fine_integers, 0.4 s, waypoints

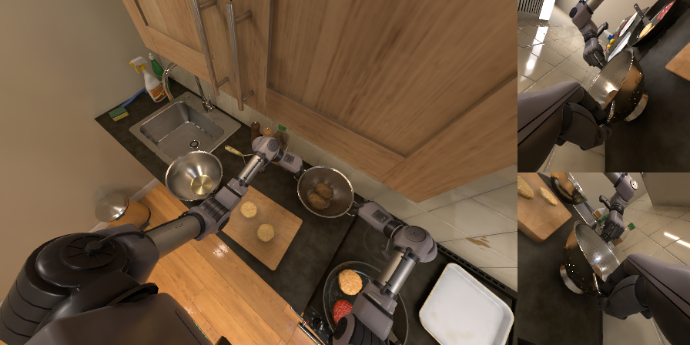R 618 -141 1028, 34 24 -91, 11 95 29, 0, tips 15 44 124, 21 52 126, 5 48 125, -11 40 59, -27 38 54. L 617 152 1028, 35 -23 -91, -13 95 -29, 0, tips 15 -42 123, 21 -51 125, 5 -49 125, -11 -40 61, -27 -38 56. Base. Camera 210 41 1732, 37 31 -88, 63 -77 0
61795,-14135,102768,2311,27744,3869,0,1458,4368,12381,2080,5164,12554,500,4837,12529,-1145,4016,5932,-2716,3772,5438,61654,15153,102808,-2498,27673,-3806,0,1488,-4208,12317,2076,-5125,12537,500,-4945,12465,-1142,-4023,6143,-2714,-3772,5596,0,0,0

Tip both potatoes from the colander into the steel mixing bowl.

58722,-14176,107742,2439,27665,3901,0,1912,7244,10835,1979,3464,11758,500,3415,11608,-1150,4152,5633,-2724,3898,5142,58602,15070,107775,-2429,27689,-3828,0,2054,-7687,10407,1876,-2913,11526,500,-3218,11364,-1146,-4136,5770,-2715,-3873,5325,0,-2,-1
